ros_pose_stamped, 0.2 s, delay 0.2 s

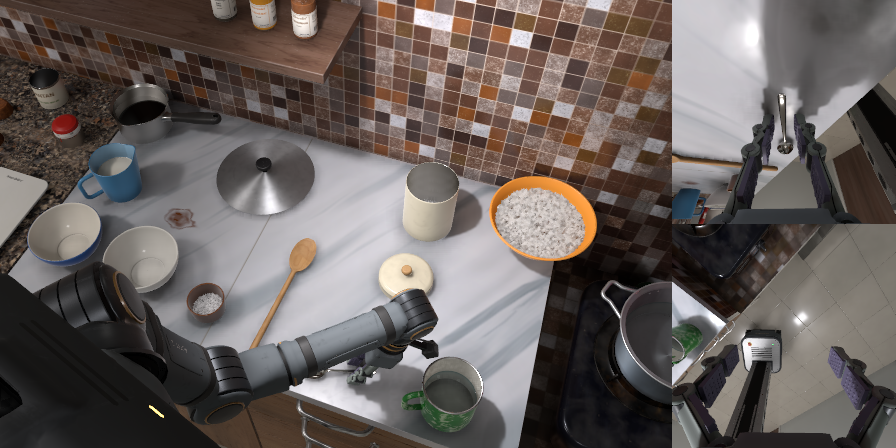R 639 -217 295, 0 0 -100, 0 -100 0, 106. L 403 267 21, -36 17 -92, -42 -91 0, 26. Camera 191 -196 1179, 22 54 -81, 91 -41 -3
right_pose: {position: {x: 0.6392, y: -0.2172, z: 0.2953}, orientation: {x: 1.000, y: 0.000, z: 0.000, w: 0.000}}
right_gripper: {position: 0.1059}
left_pose: {position: {x: 0.4026, y: 0.2674, z: 0.0215}, orientation: {x: -0.957, y: 0.210, z: 0.196, w: 0.044}}
left_gripper: {position: 0.0258}

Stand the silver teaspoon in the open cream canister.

right_pose: {position: {x: 0.6409, y: -0.2168, z: 0.2946}, orientation: {x: 1.000, y: 0.000, z: 0.000, w: 0.001}}
right_gripper: {position: 0.1060}
left_pose: {position: {x: 0.4028, y: 0.2669, z: 0.0171}, orientation: {x: -0.957, y: 0.210, z: 0.194, w: 0.043}}
left_gripper: {position: 0.0155}
